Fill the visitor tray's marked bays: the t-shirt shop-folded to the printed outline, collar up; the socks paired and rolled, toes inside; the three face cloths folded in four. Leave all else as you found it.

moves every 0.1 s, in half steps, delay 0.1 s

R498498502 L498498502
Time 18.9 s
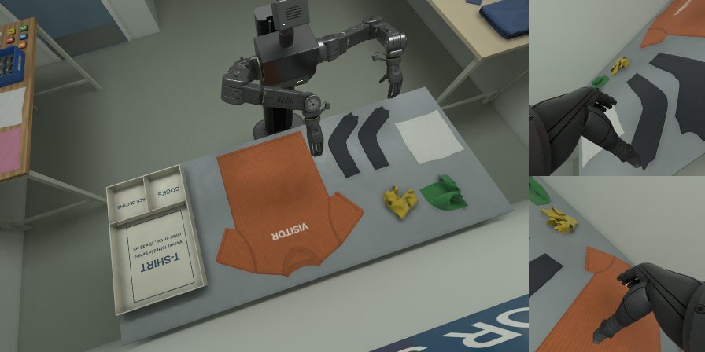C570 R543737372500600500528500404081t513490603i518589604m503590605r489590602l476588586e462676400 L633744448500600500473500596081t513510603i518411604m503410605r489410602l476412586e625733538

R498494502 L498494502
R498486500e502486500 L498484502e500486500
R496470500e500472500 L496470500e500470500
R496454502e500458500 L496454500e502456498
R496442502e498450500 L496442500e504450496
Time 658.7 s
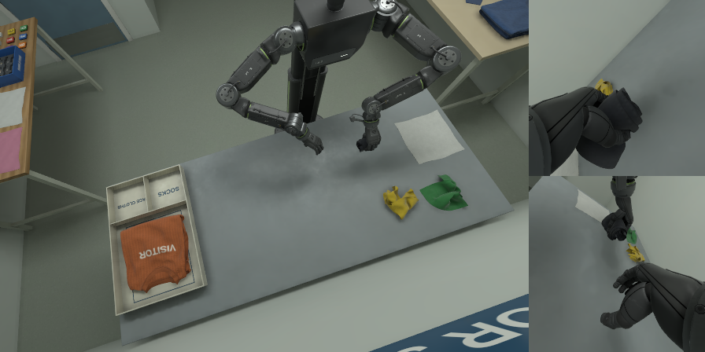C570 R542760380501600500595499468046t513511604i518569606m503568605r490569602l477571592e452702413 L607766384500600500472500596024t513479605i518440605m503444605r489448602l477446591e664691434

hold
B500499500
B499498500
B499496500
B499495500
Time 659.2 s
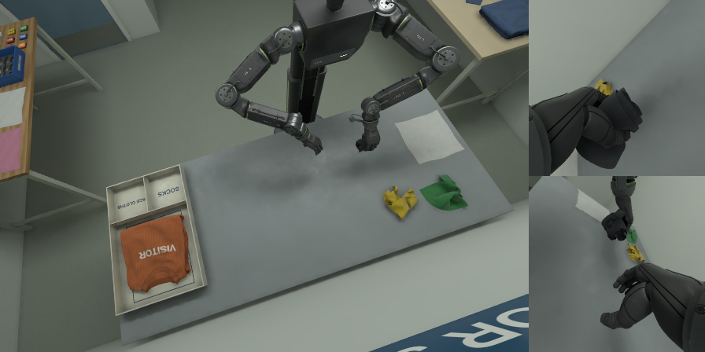C570 R542760380500600500595500468046t513511604i518569606m503568605r490569602l477571592e451702413 L606766383500600500472500596024t513479605i518440605m503444605r489448602l477446591e663691434

B499494500
B499493500
B499491501
B499490501
B499490500
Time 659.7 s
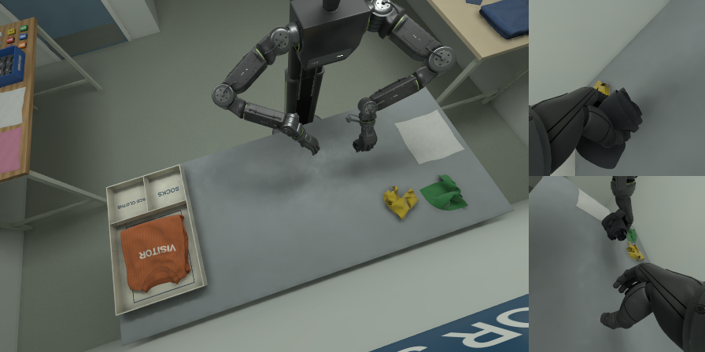C570 R538760380500600500595500468046t513511604i518569606m503568605r490569602l477571592e447702413 L602766383500600500472500596024t513479605i518440605m503444605r489448602l477446591e659691434

B499490500
B499490500
B499490500
B499490500
B499491500
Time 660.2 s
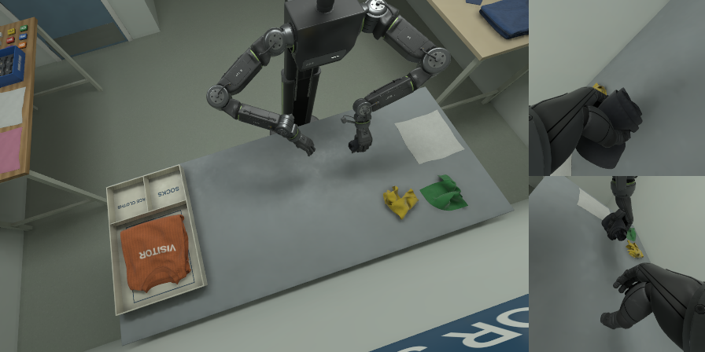C570 R532760379501600500595499468046t513511604i518569606m503568605r490569602l477571592e442702412 L596766382500600500472500596024t513479605i518440605m503444605r489448602l477446591e654691433

B499492500
B499493500
B499495500
B499496500
hold
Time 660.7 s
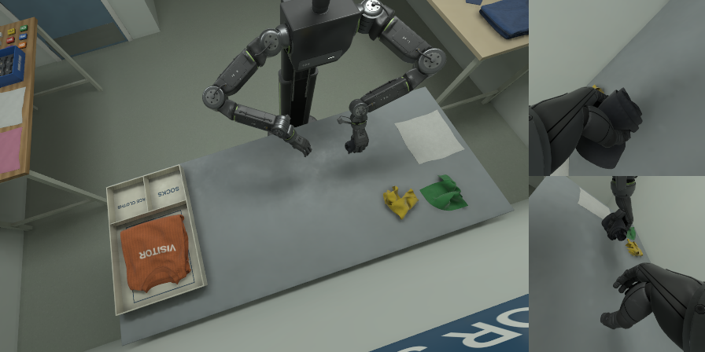C570 R528760378501600500595499468046t513511604i518569606m503568605r490569602l477571592e438702411 L593766381500600500472500596024t513479605i518440605m503444605r489448602l477446591e650691432

hold
B500499500
B500497500
B500496500
B499495500
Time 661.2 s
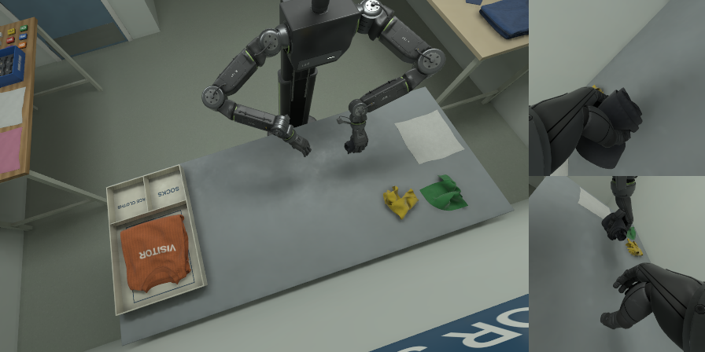C570 R528759378500600500595500468046t513511604i518569606m503568605r490569602l477571592e437702411 L592766381500600500472500596024t513479605i518440605m503444605r489448602l477446591e649691432

B499493500
B499491501
B499491501
B499490500
B499490500
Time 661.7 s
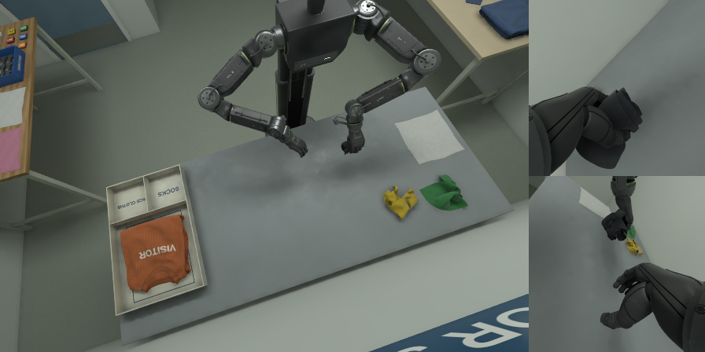C570 R524760377501600500595499468046t513511604i518569606m503568605r490569602l477571592e433702410 L588766381500600500471500596024t513479605i518440605m503444605r489448602l477446591e645691432

B498490500
B498490500
B499490500
B499491500
B499492500
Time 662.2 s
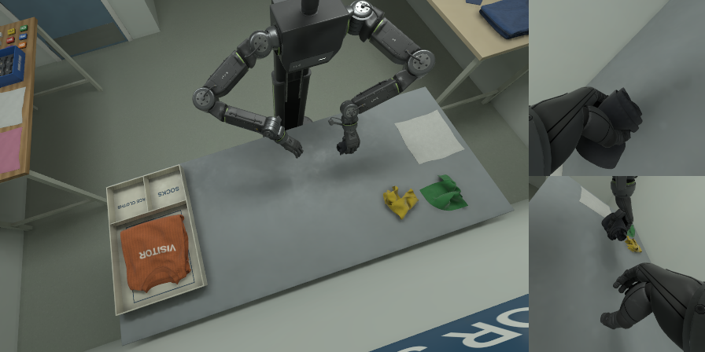C570 R518759377501600500595499468046t513511604i518569606m503568605r490569602l477571592e428702409 L582766380500600500471500596024t513479605i518440605m503444605r489448602l477446591e640691431

B499492500
B499493500
B499495500
hold
B500499500
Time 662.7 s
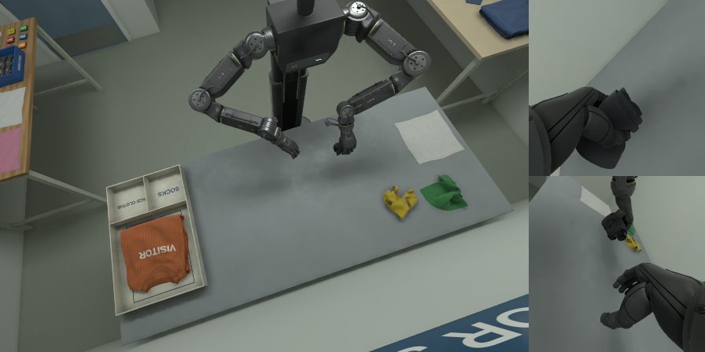C570 R515760376501600500595499468046t513511604i518569606m503568605r490569602l477571592e424702409 L579766379500600500472500596024t513479605i518440605m503444605r489448602l477446591e636691430

hold
B500498500
B500496500
B499495501
B499494501
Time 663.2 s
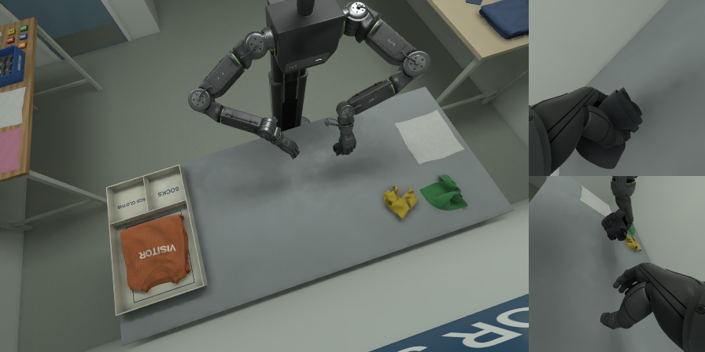C570 R514759376500600500595500468046t513511604i518569606m503568605r490569602l477571592e423702408 L578766379500600500471500596024t513479605i518440605m503444605r489448602l477446591e635691430

B499492500
B499491500
B499491500
B499490500
B499489500
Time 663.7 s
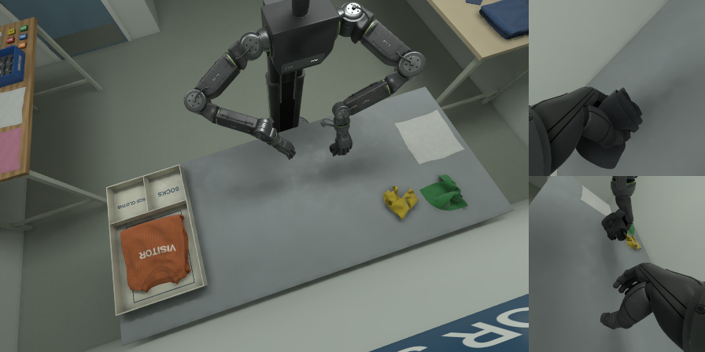C570 R510760375501600500595499468046t513511604i518569606m503568605r490569602l477571592e419702407 L574766379500600500471500596024t513479605i518440605m503444605r489448602l477446591e631691430

B498490500
B498490500
B499490500
B499491500
B499492500
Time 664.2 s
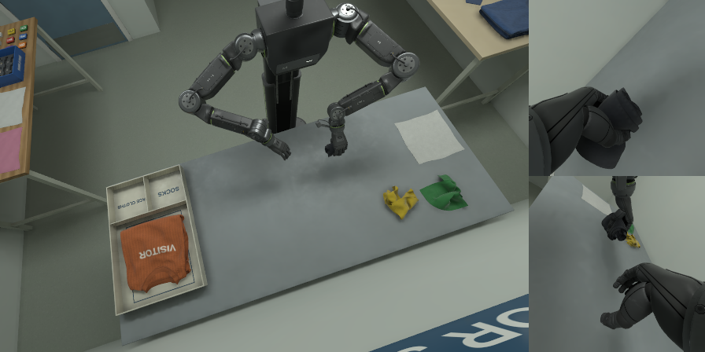C570 R504759374501600500595499468046t513511604i518569606m503568605r490569602l477571592e413702407 L568766378500600500471500596024t513479605i518440605m503444605r489448602l477446591e626691429

B499493500
B500495501
B500497500
B500498500
hold
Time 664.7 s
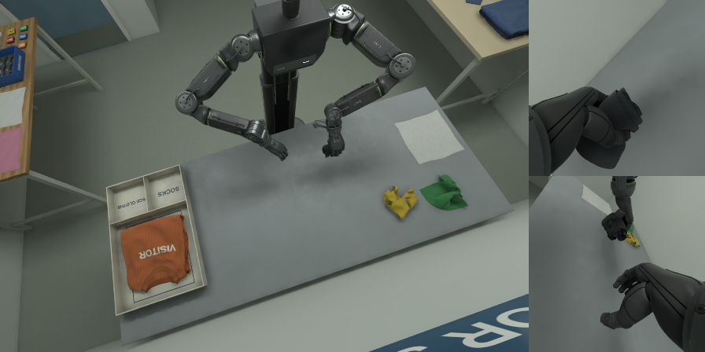C570 R501760374501600500595499468046t513511604i518569606m503568605r490569602l477571592e410702406 L565766377500600500471500596024t513479605i518440605m503444605r489448602l477446591e623691428

B499499500
B499497500
B499495500
B500494500
B499493500
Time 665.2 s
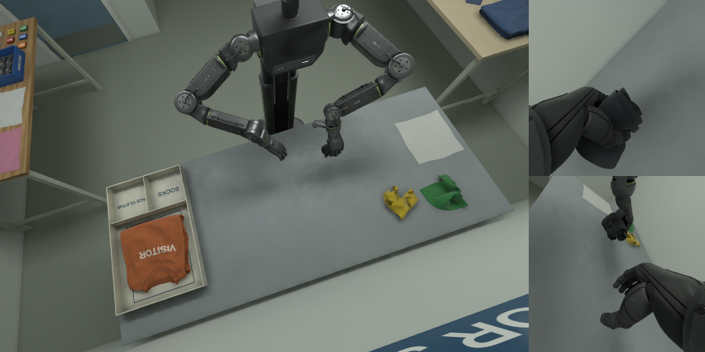C570 R500759374500600500595500468046t513511604i518569606m503568605r490569602l477571592e409702406 L564766377500600500471500596024t513479605i518440605m503444605r489448602l477446591e621691428

B499492500
B499491501
B499490501
B499490500
B499490500
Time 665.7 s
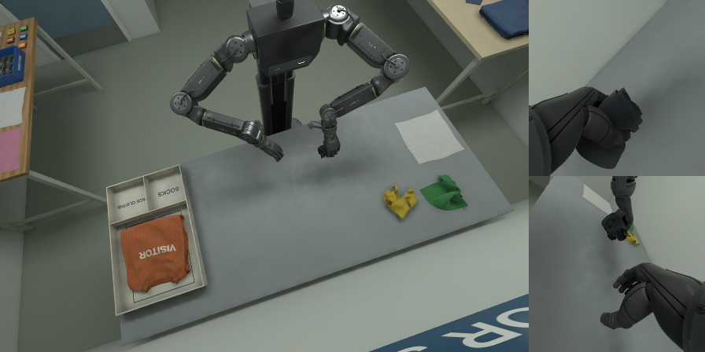C570 R495759373500600500595500468046t513511604i518569606m503568605r490569602l477571592e405702405 L560766376500600500471500596024t513479605i518440605m503444605r489448602l477446591e617691428

B499490500
B498490500
B498491500
B499492500
B500493500
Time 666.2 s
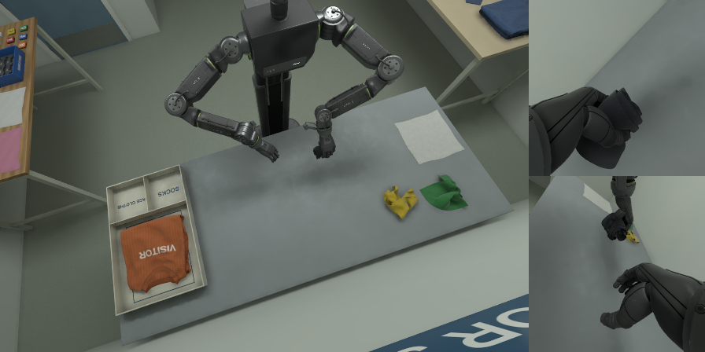C570 R490760372501600500595499468046t513511604i518569606m503568605r490569602l477571592e399702404 L554766376500600500471500596024t513479605i518440605m503444605r489448602l477446591e612691427

B500494500
hold
B499498500
hold
B500498500
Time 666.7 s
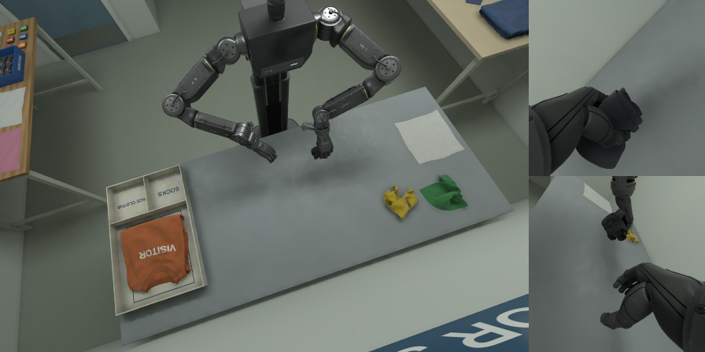C570 R488760371501600500595499468046t513511604i518569606m503568605r490569602l477571592e397702404 L552766375500600500471500596024t513479605i518440605m503444605r489448602l477446591e609691426

B500498500
B499496500
B499494500
B499492500
B499492501
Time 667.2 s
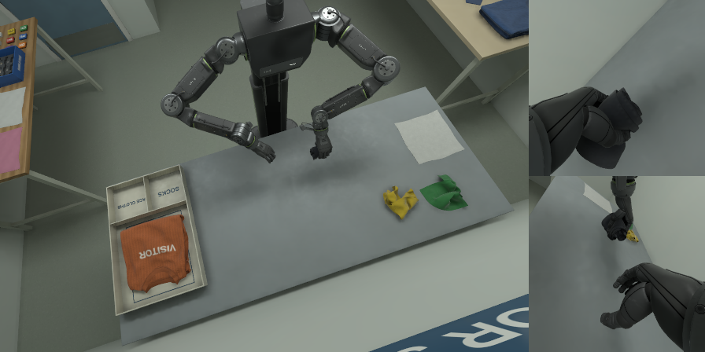C570 R486759371500600500595500468046t513511604i518569606m503568605r490569602l477571592e395702403 L550766375500600500471500596024t513479605i518440605m503444605r489448602l477446591e607691426

B499491501
B499490500
B499490500
B499490500
B499490500
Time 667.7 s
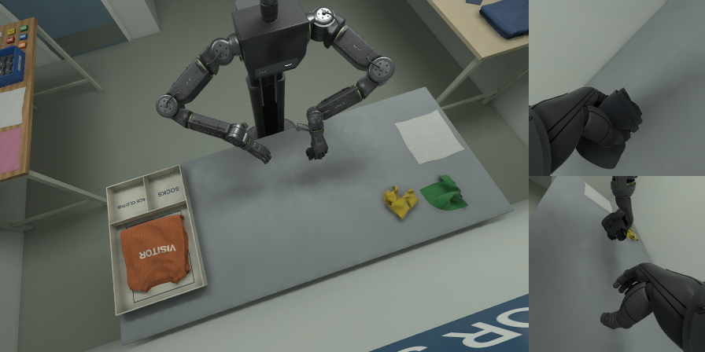C570 R481760370501600500595499468046t513511604i518569606m503568605r490569602l477571592e390702402 L545766374500600500471500596024t513479605i518440605m503444605r489448602l477446591e603691425

B499490500
B499491500
B499491500
B499493500
B499494500
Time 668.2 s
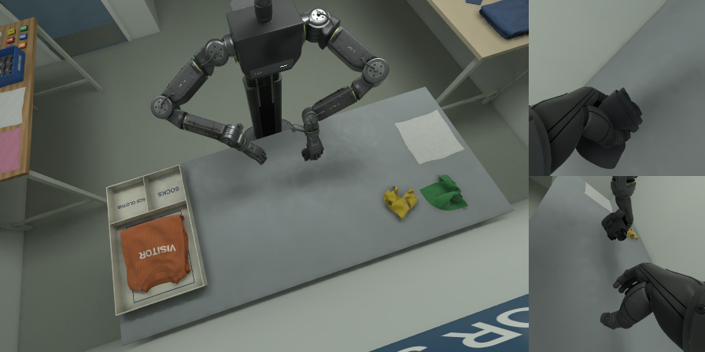C570 R476760369501600500595499468046t513511604i518569606m503568605r490569602l477571592e385702402 L540766373500600500471500596024t513479605i518440605m503444605r489448602l477446591e598691424

B499496500
B499497500
hold
hold
B500499500
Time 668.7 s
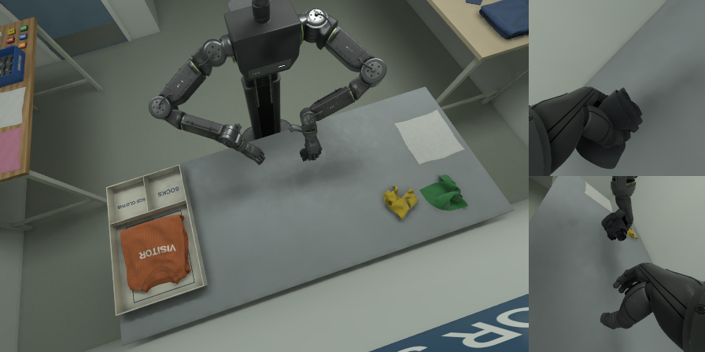C570 R474760369501600500595499468046t513511604i518569606m503568605r490569602l477571592e383702401 L538766373500600500471500596024t513479605i518440605m503444605r489448602l477446591e595691424

hold
hold
B500499500
B500498500
B500497501
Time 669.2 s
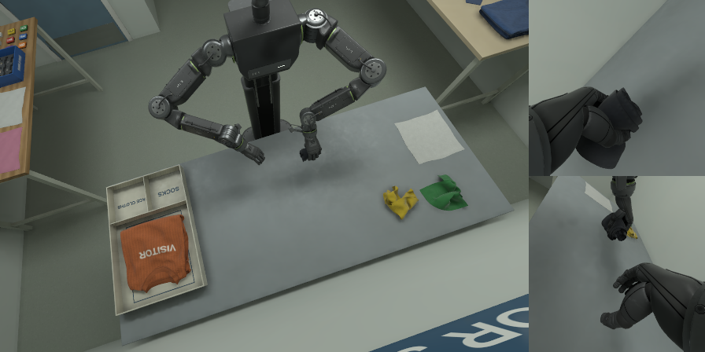C570 R474760369501600500595499468046t513511604i518569606m503568605r490569602l477571592e383702401 L538766373500600500471500596024t513479605i518440605m503444605r489448602l477446591e595691424

B500497500
B499497500
B499496500
B500496500
B500496500
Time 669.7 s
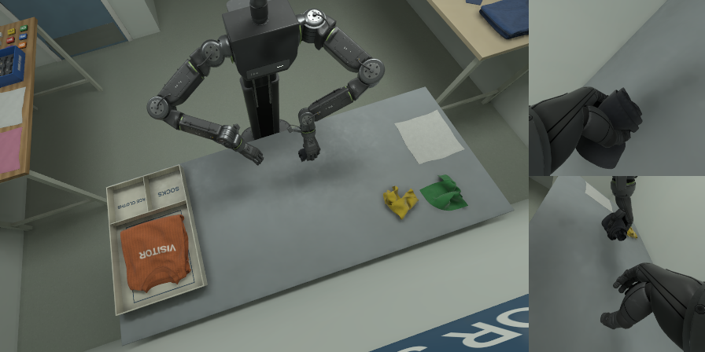C570 R472759369500600500595500468046t513511604i518569606m503568605r490569602l477571592e381702401 L536766373500600500471500596024t513479605i518440605m503444605r489448602l477446591e593691424

B499496500
B499495500
B499494500
B499494500
B499494500
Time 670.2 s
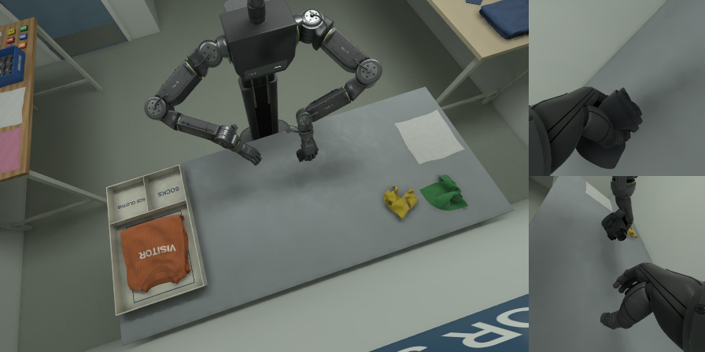C570 R470759369500600500595500468046t513511604i518569606m503568605r490569602l477571592e379702400 L534766372500600500471500596024t513479605i518440605m503444605r489448602l477446591e591691424

B500494500
B500493501
B499493501
B499493500
B499492500
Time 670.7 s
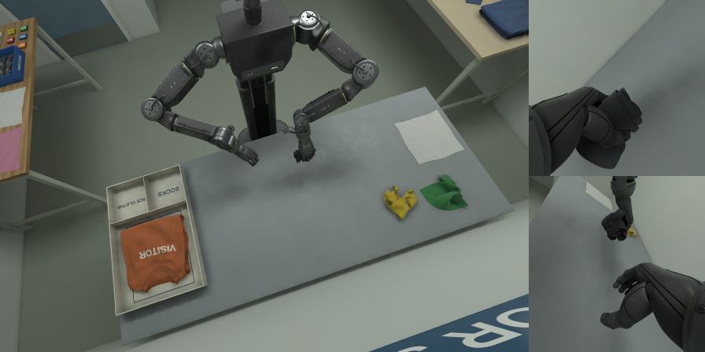C570 R466760368500600500595500469046t513511604i518569606m503568605r490569602l477571592e376702400 L531766372500600500471500596024t513479605i518440605m503444605r489448602l477446591e588691423

B499492500
B499491500
B499491500
B499491500
B499491500
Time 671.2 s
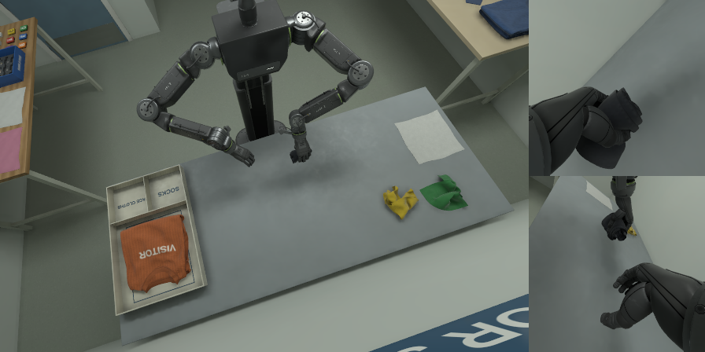C570 R462760367500600500595500469046t513511604i518569606m503568605r490569602l477571592e371702399 L526766371500600500471500596024t513479605i518440605m503444605r489448602l477446591e583691422

B499490500
B498490500
B498490500
B499489500
B499489501
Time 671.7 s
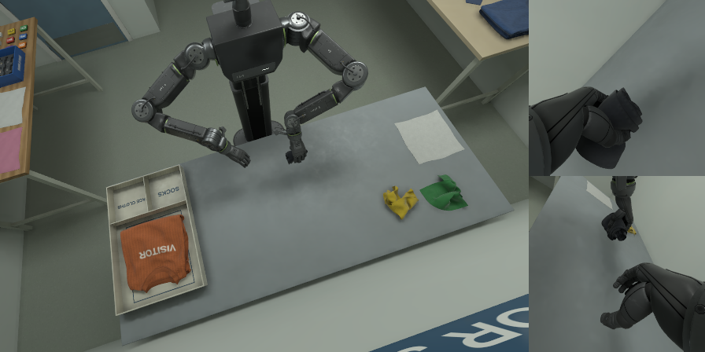C570 R457759366501600500595499469046t513511604i518569606m503568605r490569602l477571592e366702398 L521766370500600500471500596024t513479605i518440605m503444605r489448602l477446591e578691422

B498489501
B498488500
B499488500
B499488500
B498488500
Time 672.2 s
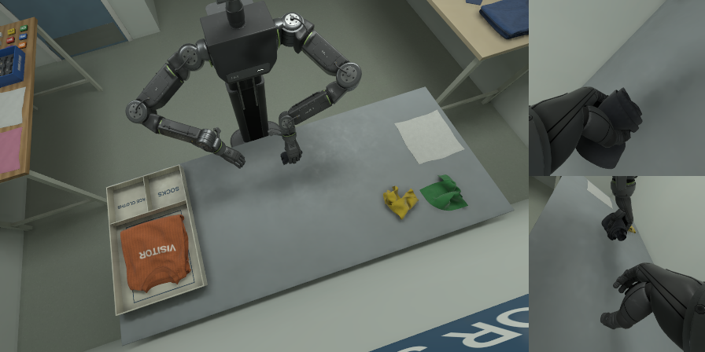C570 R451759365501600500595499469046t513511604i518569606m503568605r490569602l477571592e360702397 L515766369500600500471500596024t513479605i518440605m503444605r489448602l477446591e572691421

B498487500
B498487500
B499486500
B499486501
B498486501
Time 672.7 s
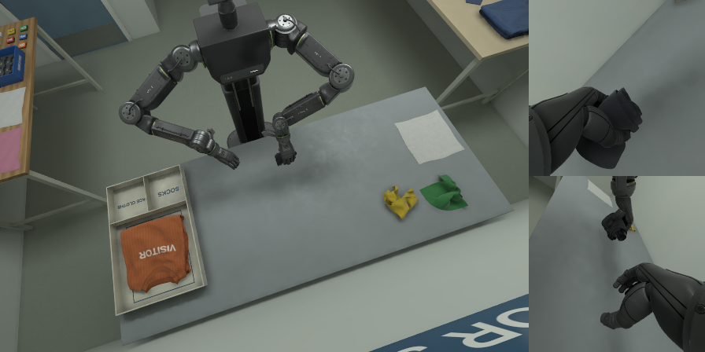C570 R444759364500600500595499469046t513511604i518569606m503568605r490569602l477571592e353702396 L508766368500600500471500596024t513479605i518440605m503444605r489448602l477446591e565691419

B498486500
B498486500
B498486500
B498485500
B498485500
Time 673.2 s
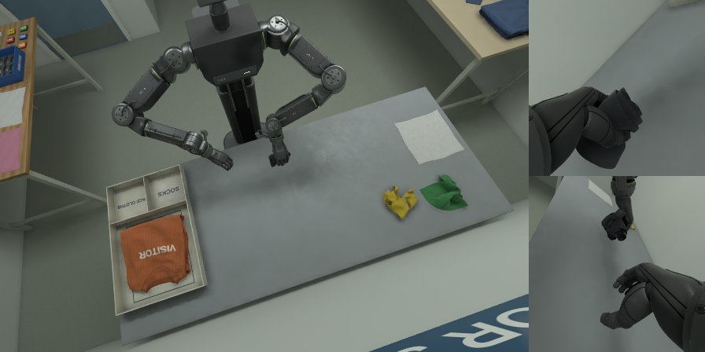C570 R436759363500600500595499469046t513511604i518569606m503568605r490569602l477571592e346702394 L500766367500600500471500596024t513479605i518440605m503444605r489448602l477446591e558691418

B498485501
B498485501
B498484500
B498484500
B498484500
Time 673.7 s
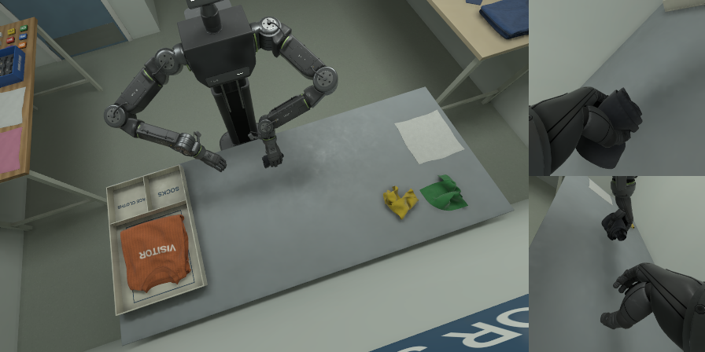C570 R429760362500600500595500469046t513511604i518569606m503568605r490569602l477571592e338702393 L493766366500600500470500596024t513479605i518440605m503444605r489448602l477446591e550691417

B498484500
B498484500
B498483500
B498483501
B498483501
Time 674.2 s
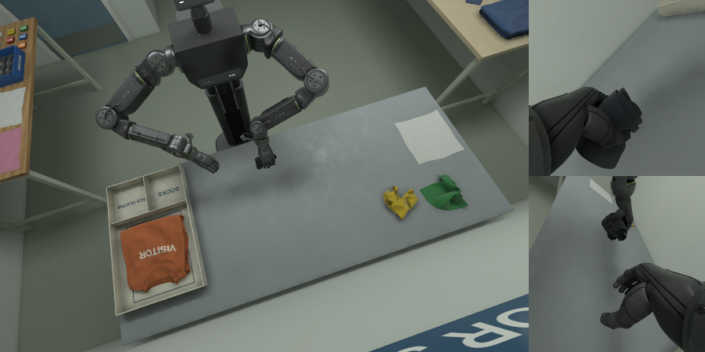C570 R420760360500600500595500469046t513511604i518569606m503568605r490569602l477571592e329702391 L485766364500600500470500596024t513479605i518440605m503444605r489448602l477446591e541691416

B498483500
B498483500
B498483500
B498483500
B497483500
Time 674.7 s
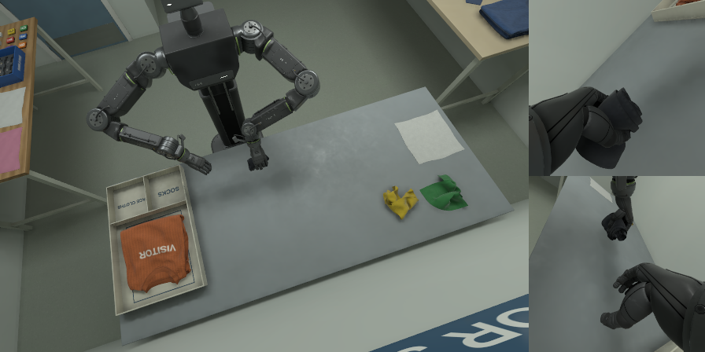C570 R411760358501600500595499469046t513511604i518569606m503568605r490569602l477571592e320702389 L475766362500600500470500595024t513479605i518440605m503444605r489448602l477446591e532691414

B497482501
B498482501
B498482500
B498482500
B498482500
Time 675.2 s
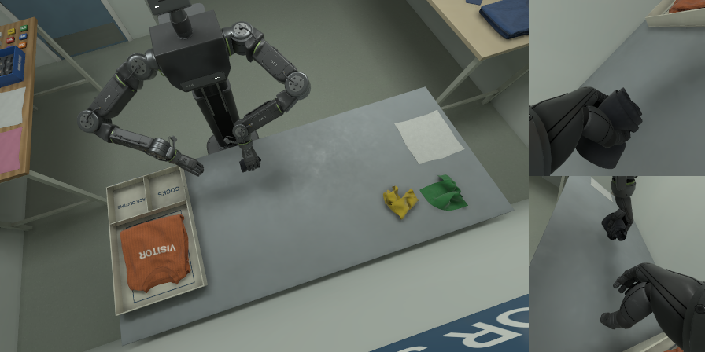C570 R402759357501600500595499469046t513511604i518569606m503568605r490569602l477571592e311702388 L466766361500600500470500595024t513479605i518440605m503444605r489448602l477446591e523691413

B498482501
B497482500
B497482500
B498482500
B498482501
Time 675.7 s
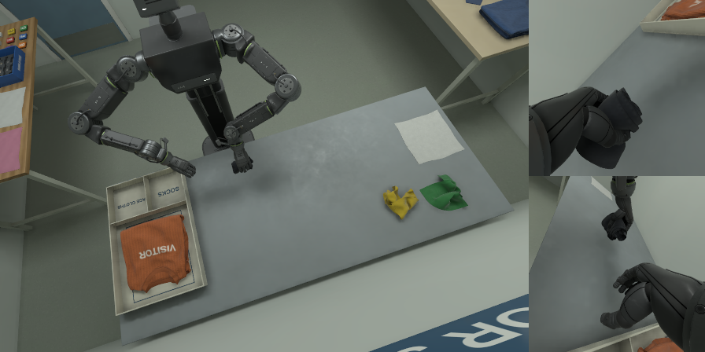C570 R392759355501600500595499469046t513511604i518569606m503568605r490569602l477571592e301702386 L456766359500600500470500595024t513479605i518440605m503444605r489448602l477446591e513691411

B498482501
B498482500
B498482500
B497482500
B497481501
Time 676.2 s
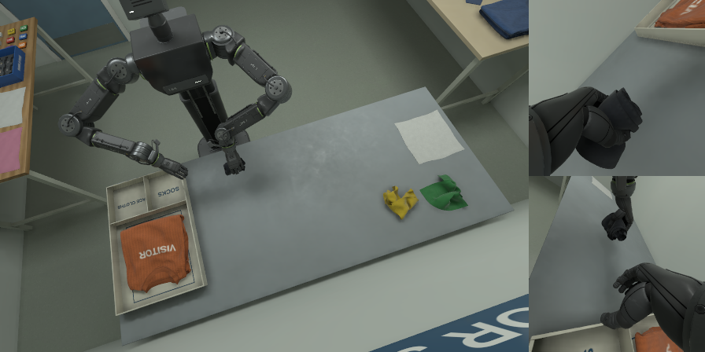C570 R382760353501600500595499469046t513511604i518569606m503568605r490569602l477571592e292702384 L446766358500600500470500595024t513479605i518440605m503444605r489448602l477446591e504691410

B498481500
B498482500
B498482500
B498482501
B498482501
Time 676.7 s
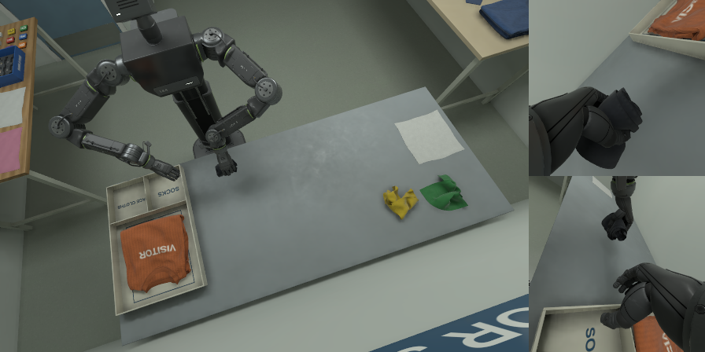C570 R374760351501600500595499470046t513511604i518569606m503568605r490569602l477571592e282702382 L438766356500600500470500595024t513479605i518440605m503444605r489448602l477446591e494691408

B497482500
B497482500
B498482500
B498482501
B498482500
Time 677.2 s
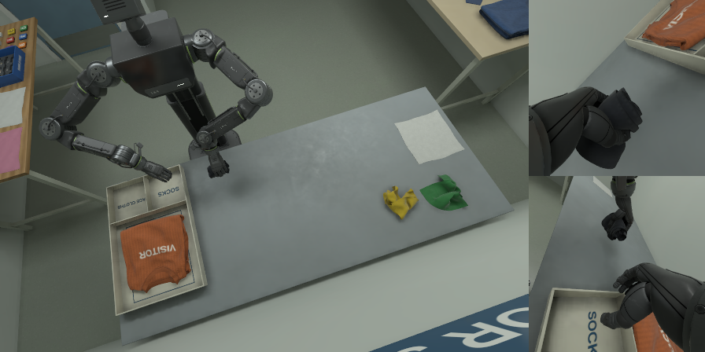C570 R363759350501600500595499470046t513511604i518569606m503568605r490569602l477571592e273702381 L427766354500600500470500595024t513479605i518440605m503444605r489448602l477446591e484691406

B498482500
B498482500
B498483501
B498483501
B497483500
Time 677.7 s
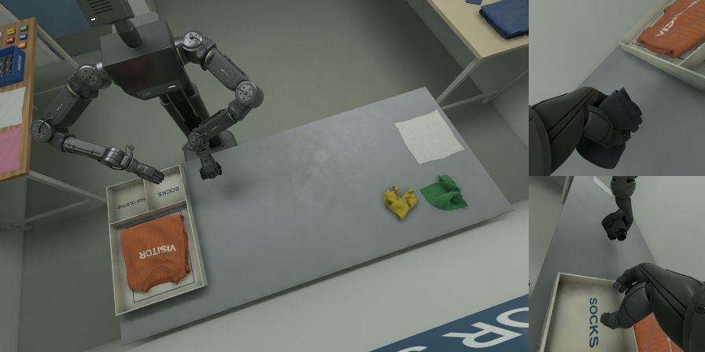C570 R354760348501600500595499470046t513511604i518569606m503568605r490569602l477571592e263702379 L418766353500600500469500595024t513479605i518440605m503444605r489448602l477446591e475691405

B497483500
B498483500
B498483500
B498483500
B498483501
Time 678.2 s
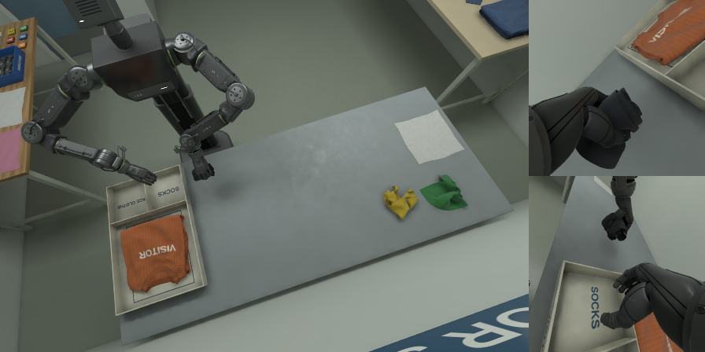C570 R345760346501600500595499470046t513511604i518569606m503568605r490569602l477571592e254702377 L409766351500600500469500595024t513479605i518440605m503444605r489448602l477446591e466691403

B498483501
B498484500
B498484500
B498484500
B498484500
